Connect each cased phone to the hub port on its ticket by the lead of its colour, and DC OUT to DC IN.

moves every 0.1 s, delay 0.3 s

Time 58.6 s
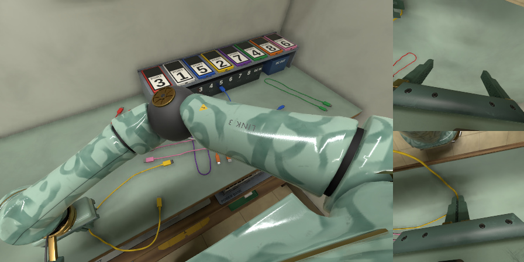C552 R431636273494599510416500446002e494558302 L381600265487597523413500451110e377553181 E471552

R501492499500500500512
R502488499
R503479499
R505471498
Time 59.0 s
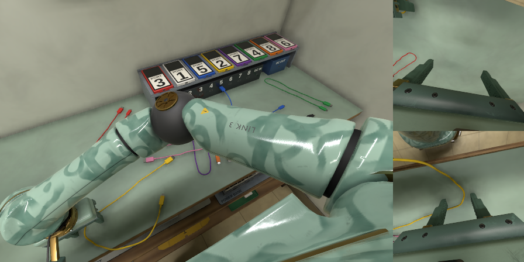C552 R431634273494599510416500446055e494558303 L381599265487597523413500451110e377553181 E471552

R505467498
R505469498
R504476498500500500500
R503485499
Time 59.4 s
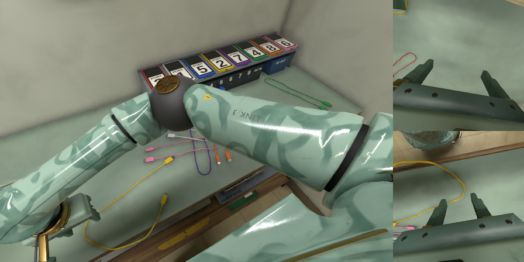C552 R433624273494599510416500446055e494550306 L381599265487597523413500451110e377553181 E471552

R501492500
hold
hold
hold
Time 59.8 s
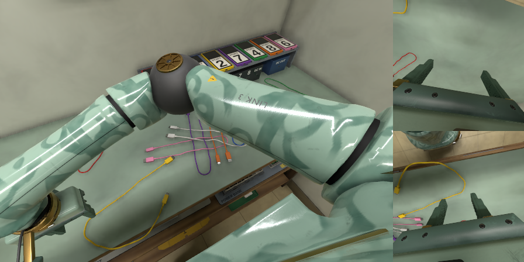C552 R434616272494599510416500446055e495545308 L381599265487597523413500451110e377553181 E471552

hold
hold
R501500500
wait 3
R501494500 L500493499
R502485501 L500484499
R505472505 L500474499
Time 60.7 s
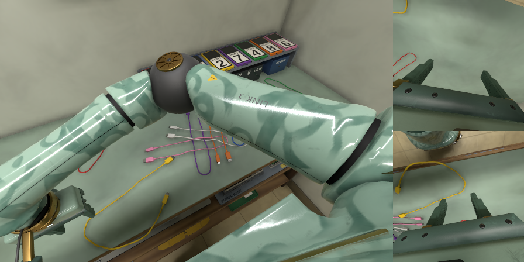C552 R434616272494599510416500446055e495545308 L381599265487597523413500451110e377553181 E471552

R508461508501500501500 L499467498
R510454514502500501500 L499472499
R512451518502500501500 L499481499
R513451522503500501500e520467514 L500491500
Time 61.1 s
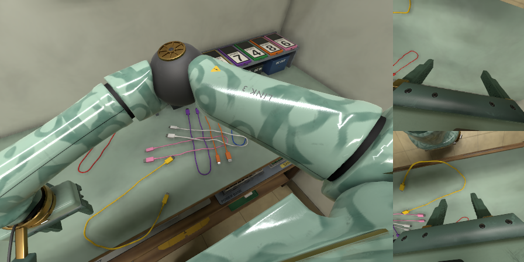C552 R435607274493599510416500446055e497537311 L380591265487597523413500451110e376549181 E471552

R514452525504500501500e522469513
R515453526504500502500e524470512
R515453528503500502500e527471511
R515454529503500502500e527472509
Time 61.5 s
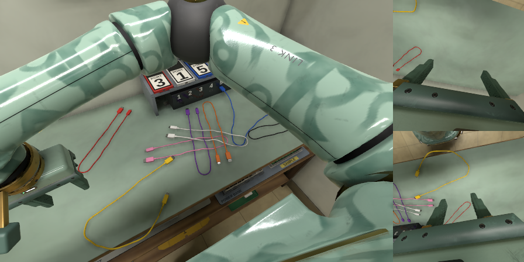C552 R440586283491599514416500446055e506522317 L380584264487597523413500450110e375548182 E471552

R515456529504500501500e526476507
R514459528503500501500
R513466524502501501500
R509476517
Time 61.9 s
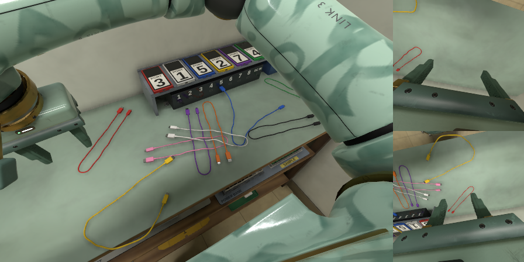C552 R446566295487597519416500446055e518510322 L380584264487597522413500451110e375548182 E471552

R505486510
R502493504
R501498501
hold
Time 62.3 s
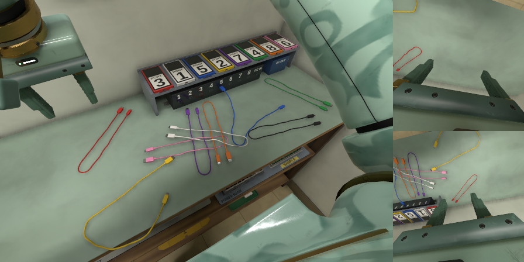C552 R451553304486597522416500446055e524505323 L380584264487597522413500450110e375548182 E471552

hold
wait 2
B500497500
B500489500
B500477499
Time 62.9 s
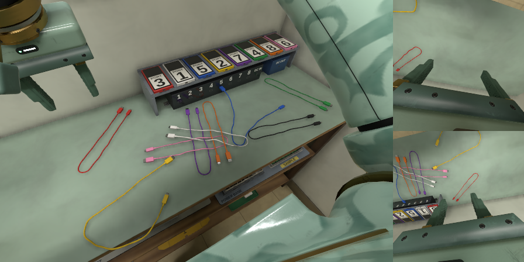C552 R451552305486597522415500447055e525504323 L380584264487597522413500450110e375548182 E471552

B500466499
B501457499
B501450499
B501444499
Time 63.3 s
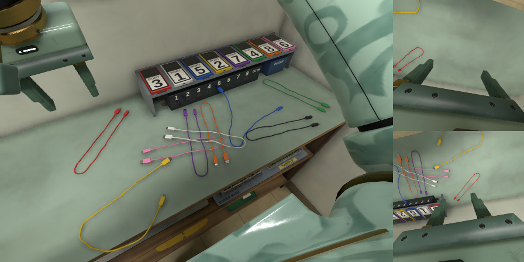C552 R451552305487597522415500447055e525504323 L380584264488597523413500451110e376548183 E471552

B500442499
B500443499
B501446498
B501451499
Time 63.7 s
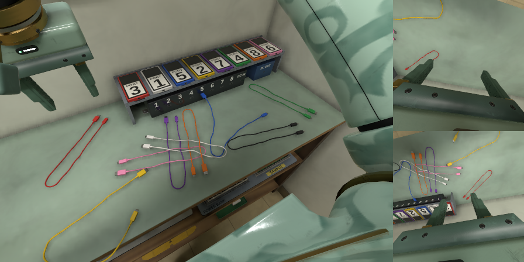C552 R451552305486597522415500447055e525504323 L380584264487597522413500451110e375548182 E471552

B500459499
B500469499
B500479499
L498500498
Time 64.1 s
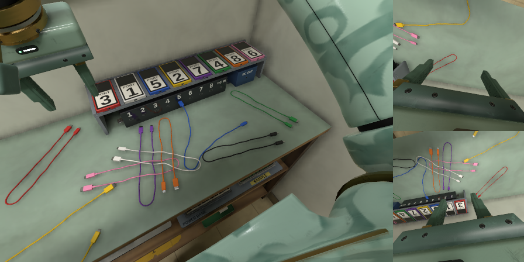C552 R451552305486597522415500447055e526504324 L380584264487597522413500450110e377548183 E471552

hold
hold
hold
hold
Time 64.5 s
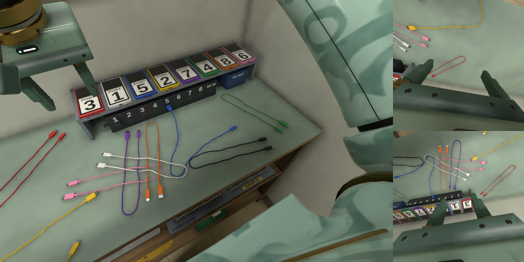C552 R451552305486597522415500447055e524504323 L380584264487597522413500450110e375548182 E471552

hold
R500504500e502494497 L500505500e499502500
R499513500e503492494 L499513500e498507500
R500520500e502498494 L500520500e498514500
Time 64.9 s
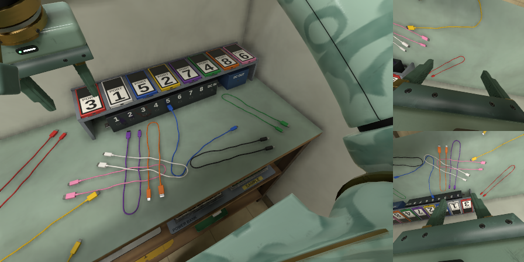C552 R451552305486597522415500447055e525504323 L380584264487597522413500450110e375548182 E471552

R500524500499500500500e501504496 L500524500e498517499
R500526501e500507497 L500526500e498518499
R500524500e500508498 L500524500e498518500
R501520499e499508498 L500520499e498517500
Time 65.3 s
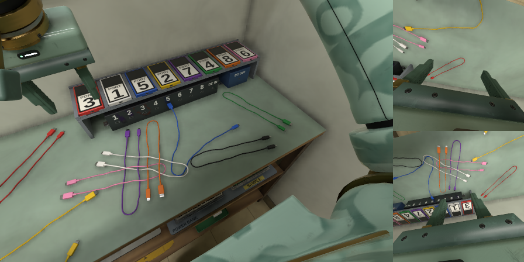C552 R452553303487597522415500447055e527497319 L381585262487597522413500451110e376547180 E471552

R501514498e500506497 L501515499e498515500
R501507498501500500500e501503495 L501508499e498511500
Re502498495 L501501499
R501499499
